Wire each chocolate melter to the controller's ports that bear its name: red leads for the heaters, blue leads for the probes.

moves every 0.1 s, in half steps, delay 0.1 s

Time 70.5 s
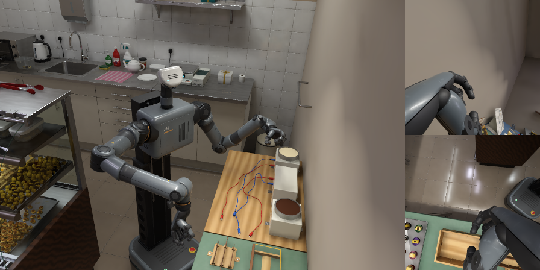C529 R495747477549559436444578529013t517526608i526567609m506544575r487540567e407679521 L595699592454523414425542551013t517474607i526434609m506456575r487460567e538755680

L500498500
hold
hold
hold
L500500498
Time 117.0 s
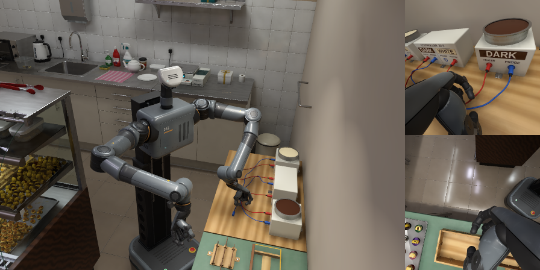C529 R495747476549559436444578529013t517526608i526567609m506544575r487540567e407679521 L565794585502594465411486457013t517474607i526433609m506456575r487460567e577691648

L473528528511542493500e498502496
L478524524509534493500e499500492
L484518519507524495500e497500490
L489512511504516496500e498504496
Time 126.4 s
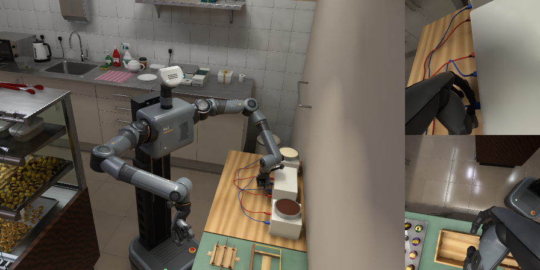C529 R494747477549559436444578529013t517526608i526567609m506544575r487540567e407679521 L605801627513591460520458411000t516462607i525446610m506455563r486457557e577691683

L521498494494500479500
L525498492494500479500
L527500490496500480500
L529500488496500482500
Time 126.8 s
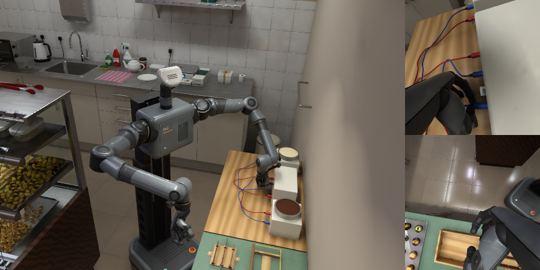C529 R494747477549559436445578529013t517526608i526567609m506544575r487540567e407679521 L607801627526586457514453413000t515462606i525445610m506455563r486457557e577689683

L525500492497502490500
hold
hold
L525498492498500498500
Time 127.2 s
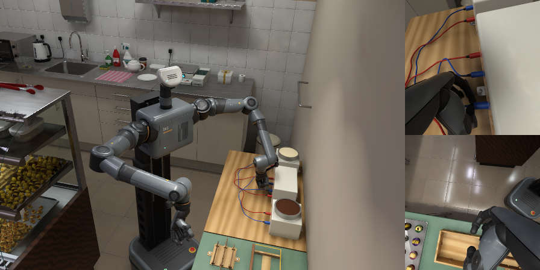C529 R494747477549559436445578529013t517526608i526567609m506544575r487540567e407679521 L607801627531584456510451413000t515462606i525445610m506455563r486457557e577689683

hold
L523498492
L517498493
L508498497498502498500
L502498498500504498500
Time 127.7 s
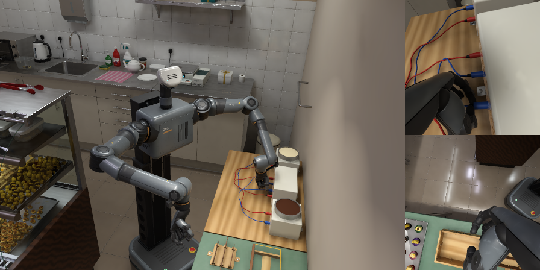C529 R494747477549559436445578529013t517526608i526567609m506544575r487540567e407679521 L607801627532584456511451414000t515462606i525445610m506455563r486457557e577689683

L496498500500504498500
L496498500
hold
hold
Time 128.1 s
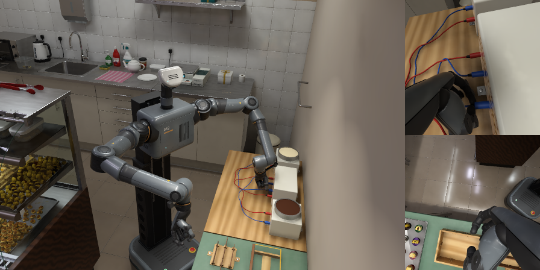C529 R495747476549559436444578529013t517526608i526567609m506544575r487540567e407679521 L607801627532584455509451414000t517462607i525445610m506455563r486457557e577688684

R500500500 L500498500t501497498i499507495m500501501
L502500500t501503500i500500497m500501505r500502504
Lt501509501i501491498m500500507r500503507
L500498498t500511502i501488499m500501510r500501506
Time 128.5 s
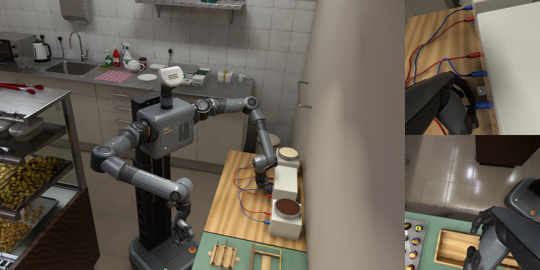C529 R495747476549559436444578529013t517526608i526567609m506544575r487540567e407679521 L607801627532584455509450414000t517465607i525443608m506456567r487459560e577688684

L500494500t500511502i501489500r500500506
L498490502t500505500r500500504
L490478503i500499500m500500502
L479468506500502500500
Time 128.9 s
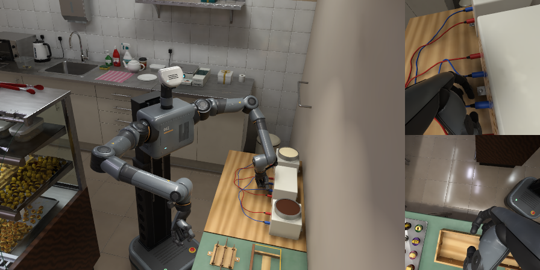C529 R495747476549559436444578529013t517526608i526567609m506544575r487540567e407679521 L606798627532584455508450414013t517474608i526433608m506457574r487460566e577686686

L465458511500508498500
L453448514498516498500
L438444519496526496500
L428446524497536494500
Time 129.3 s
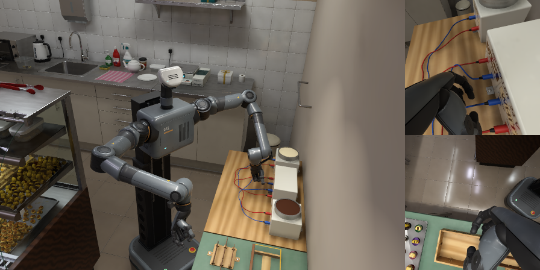C529 R495747476549559436444578529013t517526608i526567609m506544575r487540567e407679521 L596788630528582450497449414013t517474608i526433609m506456575r487460566e572679695

L425450526497540494500
L428454524495540493500
L430458522495540493500
L432460522497542494500
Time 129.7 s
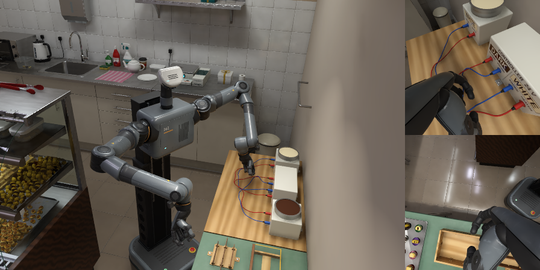C529 R495747476549559436444578529013t517526608i526567609m506544575r487540567e407679521 L579777635515579441468447421013t517474608i526434609m506456575r487460566e562671710

L440466519496536496500
L452472516496528496500
L473480514498518496500e454496540
R500500500 L481488508500512498500e456520544
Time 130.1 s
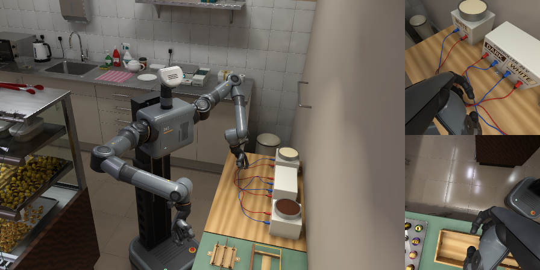C529 R495747477549559436444578529013t517526608i526567609m506544575r487540567e407679521 L569771638505578437451447431013t517474608i526434609m506456575r487460566e553667718

L484494499498508500500e471524530
L492500497498504502500
hold
hold
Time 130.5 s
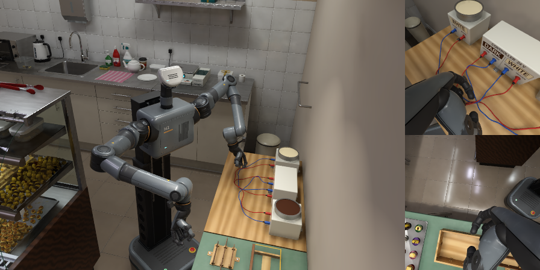C529 R495747477549559436444578529013t517526608i526567609m506544575r487540567e407678521 L566770638502577436448446434013t517474608i526434609m506456575r487460566e547670724

hold
hold
hold
hold
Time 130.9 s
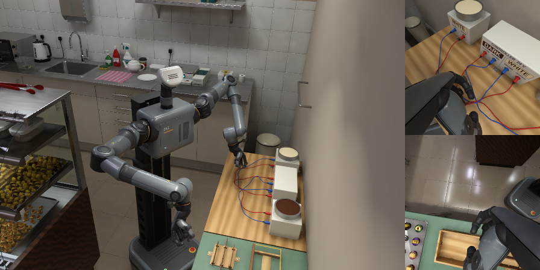C529 R495747476549559436444578529013t517526608i526567609m506544575r487540567e407679521 L566770638502577436448446434013t517474608i526434609m506456575r487460566e547670723

hold
hold
hold
hold
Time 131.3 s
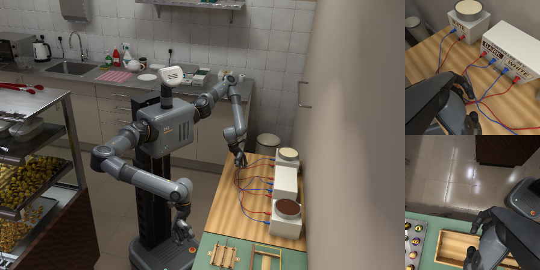C529 R495747476549559436444578529013t517526608i526567609m506544575r487540567e407679521 L567770638502577436448446434013t517474608i526434609m506456575r487460566e547670723

done
